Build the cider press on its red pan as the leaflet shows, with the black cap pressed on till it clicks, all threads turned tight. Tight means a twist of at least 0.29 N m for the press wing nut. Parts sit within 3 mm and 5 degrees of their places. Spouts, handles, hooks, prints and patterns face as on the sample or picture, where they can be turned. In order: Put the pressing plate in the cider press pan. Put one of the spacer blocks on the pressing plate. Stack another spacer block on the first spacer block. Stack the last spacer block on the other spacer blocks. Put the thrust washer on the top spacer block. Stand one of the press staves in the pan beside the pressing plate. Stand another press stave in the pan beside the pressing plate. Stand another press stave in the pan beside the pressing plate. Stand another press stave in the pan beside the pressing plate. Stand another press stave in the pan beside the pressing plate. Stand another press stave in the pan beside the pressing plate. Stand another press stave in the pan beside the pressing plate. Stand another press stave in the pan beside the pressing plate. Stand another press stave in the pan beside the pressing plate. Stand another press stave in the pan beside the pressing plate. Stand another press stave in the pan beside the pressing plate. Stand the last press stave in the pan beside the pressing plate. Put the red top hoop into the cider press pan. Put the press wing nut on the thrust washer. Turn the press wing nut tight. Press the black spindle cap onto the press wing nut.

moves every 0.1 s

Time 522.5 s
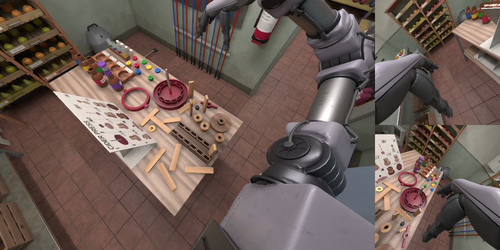C566 R521569364500600500423500564096t515488623i526605624m505606625r484606622l460602603e610561328 L348593223500600500577500436096t515512623i526395624m505394625r484394622l460398603e411608185 E450565

hold
R500497500e500497500 L500497500
R500491500e500491500 L500491500e500491500
R500483500e502480498 L500483500e500483500
R500476500e508457490 L500477500e499478501
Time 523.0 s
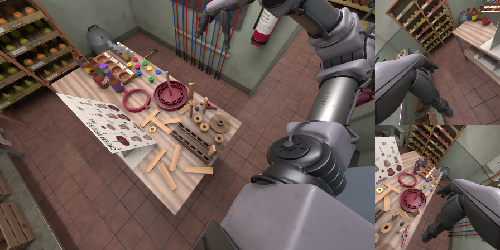C565 R523565365500600500423500564096t515488623i526605624m505606625r484606622l460602603e612558329 L351589223500600500577500436096t515512623i526395624m505394625r484394622l460398603e414605186 E450565

R499473501e512434481 L500473500e499475502
R499477501e506454490 L500477500e499477502
R499478500e501476499 L500479500e500479501
R499482499e495504510 L500482500e501482499
R500487500e487526519 L500487500e502485497
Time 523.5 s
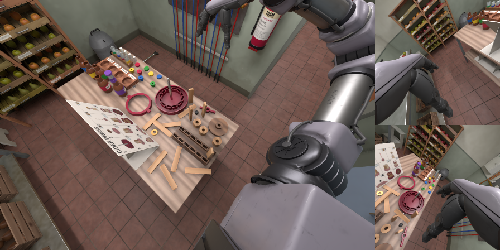C565 R521566363500600500423500564096t515488623i526605624m505606625r484606622l460602603e613552324 L349590221500600500577500436096t515512623i526395624m505394625r484394622l460398603e412606184 E450565

hold
hold
hold
hold
hold
hold
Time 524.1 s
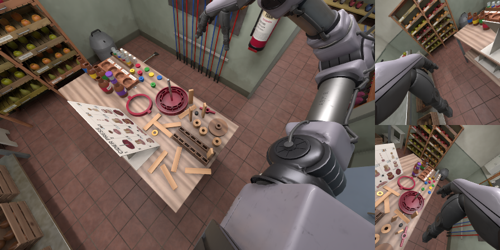C565 R523567365500600500424500564096t515488623i526605624m505606625r484606622l460602603e612559328 L350591224500600500577500436096t515512623i526395624m505394625r484394622l460398603e413606186 E450565

B500496499
B500489498
B500481497
B500475496
B500469495
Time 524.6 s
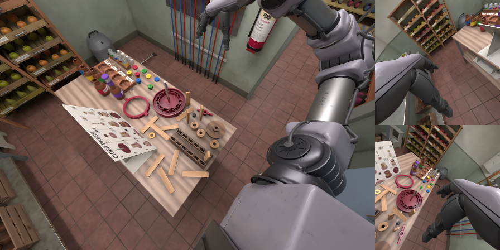C566 R519568365500600500423500564096t515488623i526605624m505606625r484606622l460602603e608559329 L346592224500600500577500436096t515512623i526395624m505394625r484394622l460398603e409606186 E450565

B501463494
B501457493
B500451492
B500446491
B500442490
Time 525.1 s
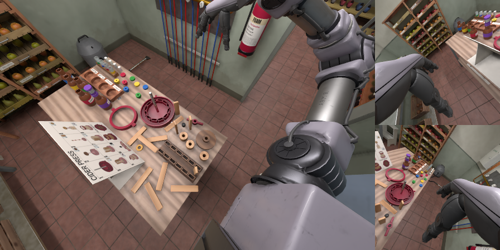C566 R525571365500600500424500565096t515488623i526605624m505606625r484606622l460602603e613562328 L350595226500600500576500435096t515512623i526395624m505394625r484394622l460398603e412609187 E450565

L500500501 B500438489
B500434489
B500433488
B500430488
B500428488
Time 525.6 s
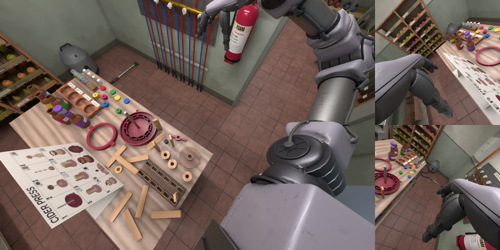C565 R528567370500600500424500565096t515488623i526605624m505606625r484606622l460602603e616559333 L354591231500600500576500435096t515512623i526395624m505394625r484394622l460398603e417606192 E450565

B500427488
B500427488
B500429488
B500429488
B500430488
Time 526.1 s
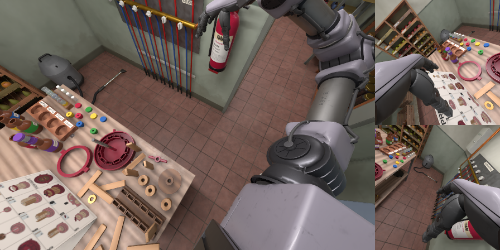C565 R525563367500600500424500565096t515488623i526605624m505606625r484606622l460602603e613555330 L351588228500600500576500435096t515512623i526395624m505394625r484394622l460398603e414602189 E450565

B500433488
B500437489
B501440490
B501443491
B500449491
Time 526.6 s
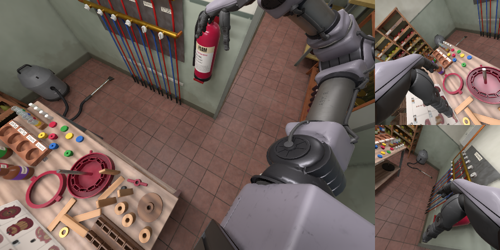C565 R524566368500600500424500565096t515488623i526605624m505606625r484606622l460602603e613558331 L350590229500600500576500435096t515512623i526395624m505394625r484394622l460398603e413605190 E450565

B500454492
B500459493
B500465494
B500472495
B500478496
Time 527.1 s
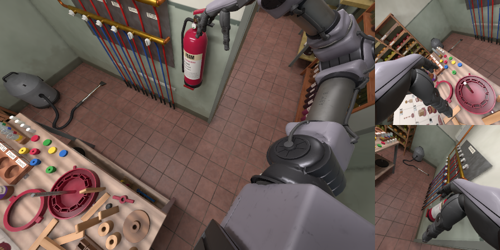C565 R519566368500600500423500564096t515488623i526605624m505606625r484606622l460602603e607558332 L346591226500600500577500436096t515512623i526395624m505394625r484394622l460398603e409605189 E450565

R500500500 B500485498
B500492499
hold
hold
hold
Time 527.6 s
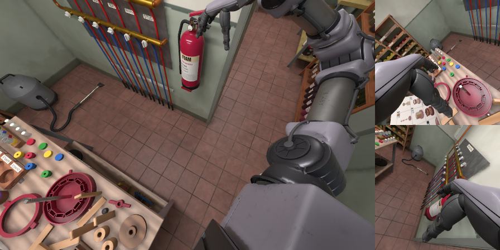C565 R522569364500600500424500565096t515488623i526605624m505606625r484606622l460602603e610561327 L348593224500600500576500435096t515512623i526395624m505394625r484394622l460398603e410608186 E450565

hold
E501500
E510499
E530497
E556494
E585492
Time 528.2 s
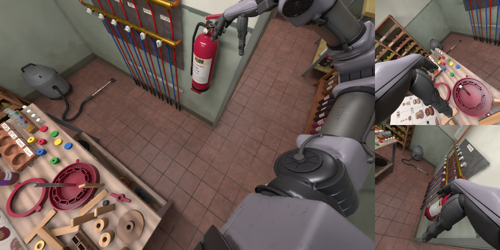C565 R535568362500600500431500572096t515488623i526605624m505606625r484606622l460602603e620560316 L349593240500600500570500428096t515512623i526395624m505394625r484394622l460398603e407607195 E458565

E612489
E635487
E654485
E667484
E673483
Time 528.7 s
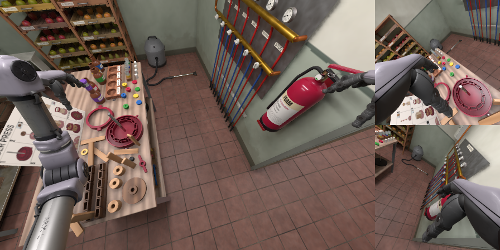C561 R611569300500600500495500600096t515488623i526605624m505606625r484606622l460602603e644561210 L390594332500600500505500400096t515512623i526395624m505394625r484394622l460398603e405608260 E503560

E672483
E664484
E652485
E636487
E613489
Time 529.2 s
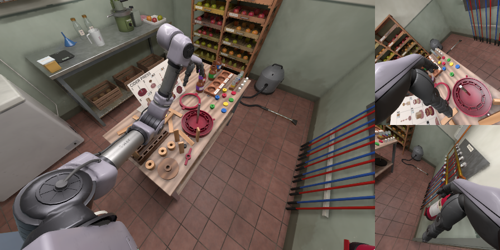C556 R626572192500600500574500567096t515488623i526605624m505606625r484606622l460602603e578564109 L510596383500600500426500433096t515512623i526395624m505394625r484394622l460398603e464611325 E551555

E586492
E556495
hold
hold
hold
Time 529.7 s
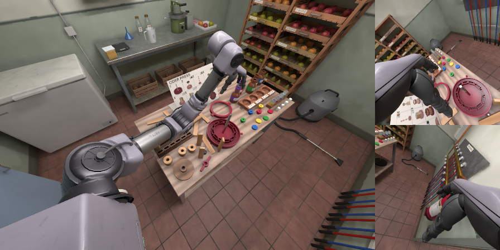C554 R606571159500600500591500541096t515488623i526605624m505606625r484606622l460602603e534563095 L553596375500600500409500459096t515512623i526395624m505394625r484394622l460398603e492610335 E565554

hold
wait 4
Lr501508501l500501501
Lr503538496l504520506
Lr505562470l511551497
Lr504552450l512561470
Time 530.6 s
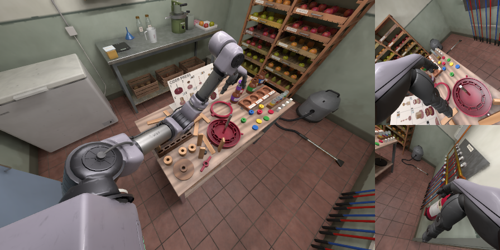C554 R605571158500600500591500541096t515488623i526605624m505606625r484606622l460602603e534563094 L554596375500600500409500459096t515512623i526395624m505394625r488448605l469437606e492610335 E565554

Lr501526455l507539452
Lr500504474l502513464
Lr500500491
Lr500499496l500500495
L500503495499501500500t500497501i500503501m500503500r500500498l500499496
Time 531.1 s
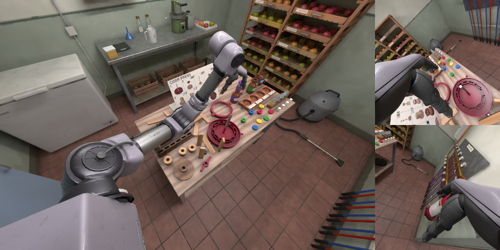C554 R605571158500600500591500541096t515488623i526605624m505606625r484606622l460602603e534563094 L554596375500600500409500459096t515512623i526395624m505394625r489460567l473463561e492610335 E565554

L501510485499504500500t500493501i499507501m500507500
L502518473498508500500t500491501i499509501m500510500
L502524462496510499500t500490500i499510500m500511500
L502528456495512499500t500490500i499509500m500511500
L501529455495512499500t500489500i499510500m500511500
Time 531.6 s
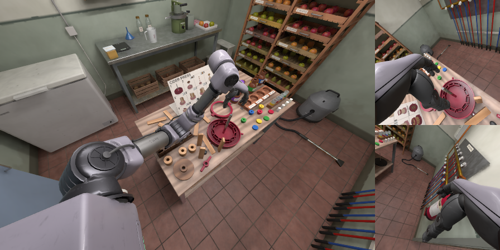C554 R605571158500600500591500541096t515488623i526605624m505606625r484606622l460602603e534563094 L555607357501600494403499475073t515498624i524410626m505410625r489460566l473462559e488621331 E565554

L500530454495513499500t500494500i500504500m500505500
L497531456494514500500t500495500i500503500m500504500
L493533457494514500500t500496500
L489533461494514499500t500485500i500506500m500507499r500500498l500500499
L485534462494515499500t500499500i500501500m500501500r500499500l500500501
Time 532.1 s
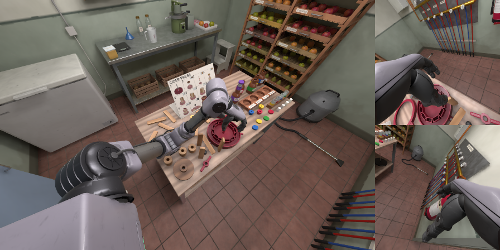C554 R605571158500600500591500541096t515488623i526605624m505606625r484606622l460602603e534563094 L551625333499599485400499501053t515485624i524417626m505418625r489460565l473462559e478635322 E565554

L481534465494515499500i500501500r500500501l500500501
L476535469494514500500r500500501
L471535473495513501500
L467535476495513502500
L464534479495513502500
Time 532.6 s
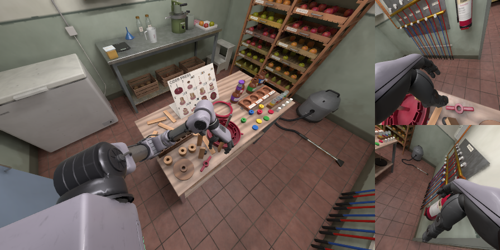C554 R605571158500600500591500541096t515488623i526605624m505606625r484606622l460602603e534563094 L536644317493597477403499526059t515490624i524416626m505416625r489460566l473462560e454642320 E565554

L462532484495512502500
L458533488495512502500
L457531492496511501500
L456529495496510501500
L455529496496510502500
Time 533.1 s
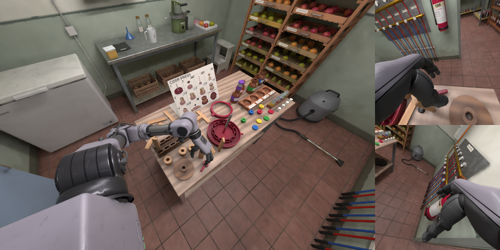C554 R605571158500600500591500541096t515488623i526605624m505606625r484606622l460602603e534563094 L512660312484595472411499546060t515490624i524416626m505416625r489460566l473462560e422629330 E565554

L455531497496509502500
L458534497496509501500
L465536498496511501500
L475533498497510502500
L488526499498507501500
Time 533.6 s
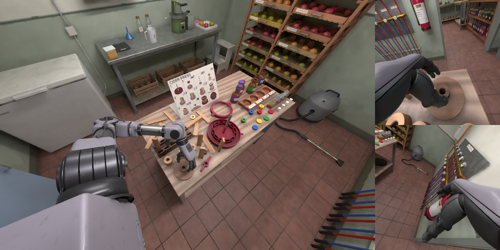C554 R605571158500600500591500541096t515488623i526605624m505606625r484606622l460602603e534563094 L494678310477592470421500561060t515490624i524416626m505416625r489460566l473462560e408618332 E565554

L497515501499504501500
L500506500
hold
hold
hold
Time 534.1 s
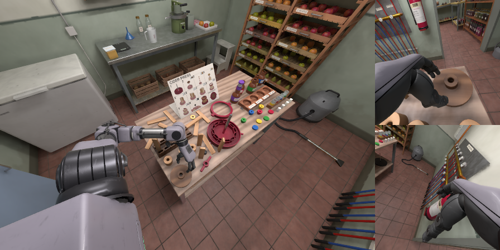C554 R605571158500600500591500541096t515488623i526605624m505606625r484606622l460602603e534563094 L493681310475592470422500563060t515490624i524416626m505416625r489460566l473462560e410624328 E565554

hold
L496500489
L492499479500501500500
L491500477
L494500483
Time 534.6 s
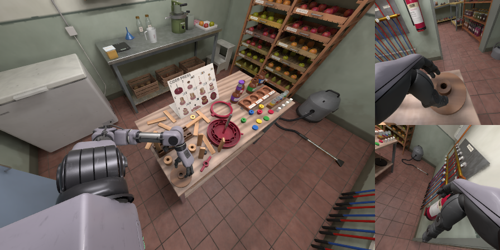C554 R605571158500600500591500541096t515488623i526605624m505606625r484606622l460602603e534563094 L490681303475592470423500564060t515490624i524416626m505416625r489460566l473462560e406624325 E565554

L496500490
hold
L500499500
hold
L500501500t500497500i500501500m500502500
L500508500t500495500i500504500m500505500
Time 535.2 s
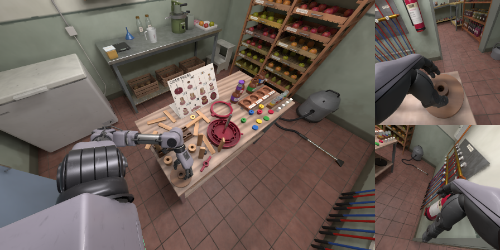C554 R605571158500600500591500541096t515488623i526605624m505606625r484606622l460602603e534563094 L490681301475592470423500564059t515490624i524416626m505416625r489460566l473462560e405625323 E565554

L500516499t500496500
L500518499t500499500i500500499m500501500
L500514500t500492499i500503499m500503499r500500499l500500499
L500508501t500499500i500501500m500501500r500501500
L500503500t500495500i500503500m500503500r500500499
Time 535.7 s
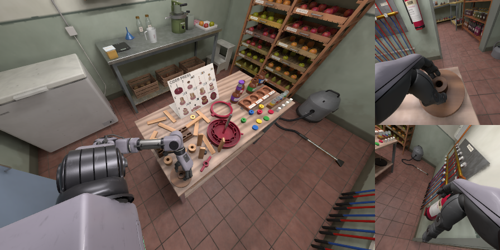C554 R605571158500600500591500541096t515488623i526605624m505606625r484606622l460602603e534563094 L490688301475592470423500564047t515483624i523421625m505421625r489460566l473462559e407632316 E565554

Lt500503500i500500501m500499500r500500501
Lm500499500l500500501
Lt500499500i500502500m500501500
Lt500496500i499505499m500505500
Li499506499
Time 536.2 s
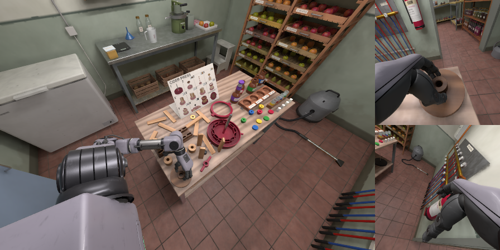C554 R605571158500600500591500541096t515488623i526605624m505606625r484606622l460602603e534563094 L490688301475592470423500564044t515482624i523423625m505423625r489460566l473462560e407632316 E565554

Lt500496500i500505500m500505500
Lt500497500i500499500m500504500
Lt500501500m500501500
Lt501487498i499507499m500506498r500500498l500500499
Lt502471492i499515497m500513496r500500497l500500497
Lt504460485i498520495m500519493r500500497
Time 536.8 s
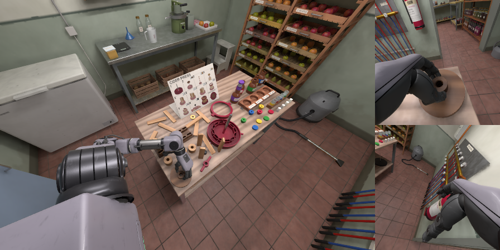C554 R605571158500600500591500541096t515488623i526605624m505606625r484606622l460602603e534563094 L490688301475592470423500564037t515479624i523427625m505428625r489460565l473462559e407632316 E565554

Lt504462486r500500497l500500497
Lt505461485i498521494m500520492r500500497l500500498
Lt505462485r500500497l500500498
Lr500500497l500500498
hold
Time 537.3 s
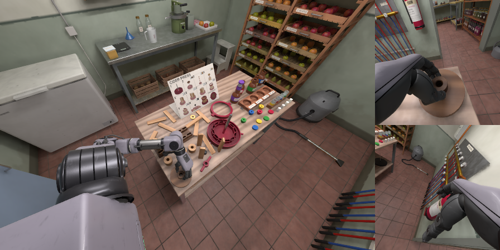C554 R605571158500600500591500541096t515488623i526605624m505606625r484606622l460602603e534563094 L490688301475592470423500564035t515477624i523427625m505428625r489460560l473462555e407632316 E565554

L500498500r500499497l500499498
L500490501
L502479500500498500500
L510469499500492500500r500499499l500499498
L519464496500486500500
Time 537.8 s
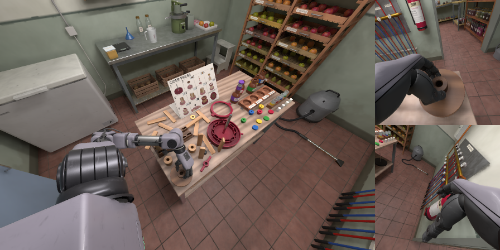C554 R605571158500600500591500541096t515488623i526605624m505606625r484606622l460602603e534563094 L492680301477592469420499559035t515477624i523427625m505428625r488459557l473461552e405625323 E565554

L531466493499484500500
L541469491499485499500m500520493r500499499l500499499
L547471490500484499500
L546473494500482500500
L545475500500481500500
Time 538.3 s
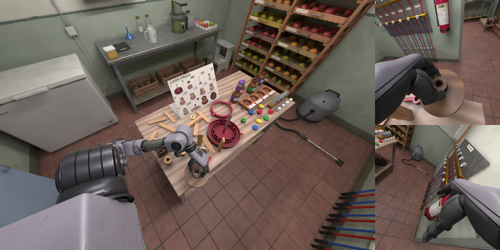C554 R605571158500600500591500541096t515488623i526605624m505606625r484606622l460602603e534563094 L513663296487592463405500532035t515477624i523427625m505428625r488457556l472460551e419641313 E565554

L545475506500481500500
L542474512500481500500
L538475518501482500500
L537474526501484500500
L534475532500487500500
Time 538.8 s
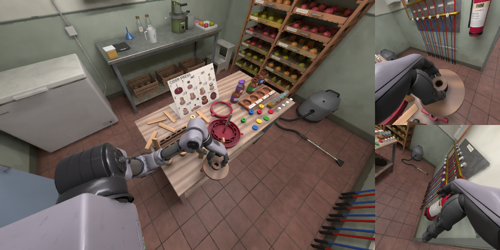C554 R605571158500600500591500541096t515488623i526605624m505606625r484606622l460602603e534563094 L536649304501592461400500498035t515477624i523427625m505428625r488457556l472460551e448651302 E565554

L530476539500487500500
L526478542501488500500
L523479546501489500500
L520480548501489500500
L516481549501489499500
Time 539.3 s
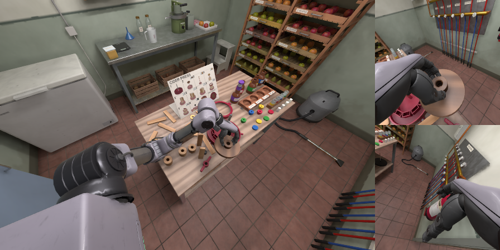C554 R605571158500600500591500541096t515488623i526605624m505606625r484606622l460602603e534563094 L550637327509592462403499477035t515477624i523427625m505428625r488457556l472460551e461643318 E565554

L515482551500489499500
L514483551500490500500
L514483551501490500500
L514483552501490500500
L514486551501490500500
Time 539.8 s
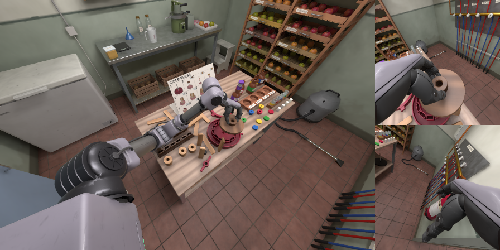C554 R605571158500600500591500541096t515488623i526605624m505606625r484606622l460602603e534563094 L559628355516592464409499458035t515477624i523427625m505428625r488457556l472460551e469630331 E565554

L513494549501489500500
L511503543501488500500
L507511527501490499500
L503514511501493499500
L500512501
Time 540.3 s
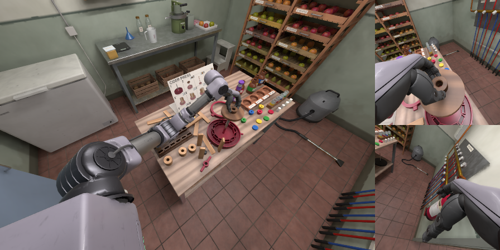C554 R605571158500600500591500541096t515488623i526605624m505606625r484606622l460602603e534563094 L564630373523592468418500443035t515477624i523427625m505428625r488457556l472460551e475626333 E565554

hold
Lt506462485
hold
hold
L500501500501500501500
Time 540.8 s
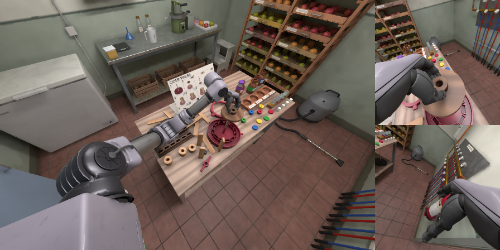C554 R605571158500600500591500541096t515488623i526605624m505606625r484606622l460602603e534563094 L564631373523592468418500442035t516478624i523427625m505428625r488457556l472460551e475627333 E565554

L500503500502500502500
L500506500
L500510501
L500516501
L500522500
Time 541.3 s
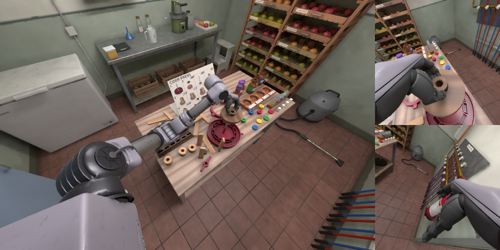C554 R605571158500600500591500541096t515488623i526605624m505606625r484606622l460602603e534563094 L564636374521593470418500442035t516478624i523427625m505428625r488457556l472460551e475628331 E565554

L499529500
L500535500
L500538500
L500538500
L500538500
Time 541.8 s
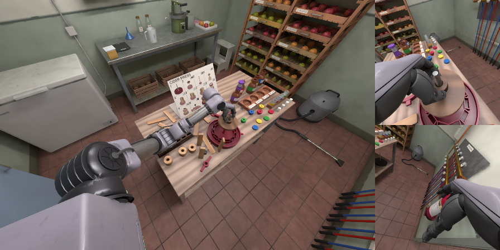C554 R605571158500600500591500541096t515488623i526605624m505606625r484606622l460602603e534563094 L564655374521593470418500442035t516478624i523427625m505428625r488457556l472460551e472634326 E565554

L500538500
L500538500
L499538500
L500535500
L500532500
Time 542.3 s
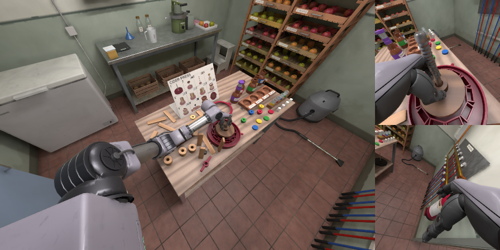C554 R605571158500600500591500541096t515488623i526605624m505606625r484606622l460602603e534563094 L564675373521593470418500442035t516478624i523427625m505428625r488457556l472460551e472637321 E565554

L500524500
L500515500
L500506500
L500501500
hold
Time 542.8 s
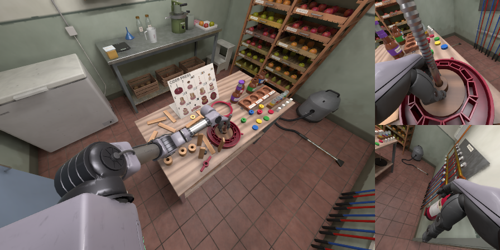C554 R605571158500600500591500541096t515488623i526605624m505606625r484606622l460602603e534563094 L564683373521593470418500442035t516478624i523427625m505428625r488457556l472460551e473638320 E565554

hold
L500500500t502480495i499511498m500510497
Lt500501500i500501500m500501500
Li500499500m500499500
hold
Lt500499500i500499500m500499500
Lt500500499i500499500m500499500
Lt500504500i500495500m500495500
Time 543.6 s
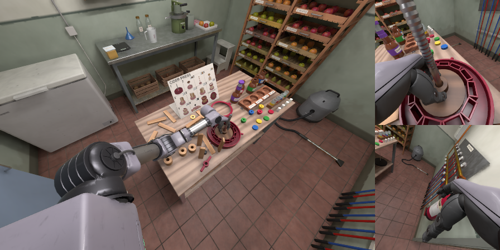C554 R605571158500600500591500541096t515488623i526605624m505606625r484606622l460602603e534563094 L564683373521593470418500442040t516481624i523425625m505426625r488457556l472460551e473638320 E565554

Lt500509500i501492500m500492500r500502505l500501504
Lt500511500i501489500m500490500r500501505
Lt500510500i501489500m500489500r500501505l500501504
Lr500501505l500501504
Lm500497500r500501505l500501504
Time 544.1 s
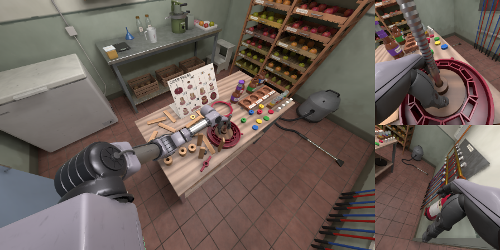C554 R605571158500600500591500541096t515488623i526605624m505606625r484606622l460602603e534563094 L564683373521593470418500442067t515493624i524411625m505412625r489459562l473461556e473638320 E565554

Li500501500l500501504
hold
hold
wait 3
L499495503
L496485506
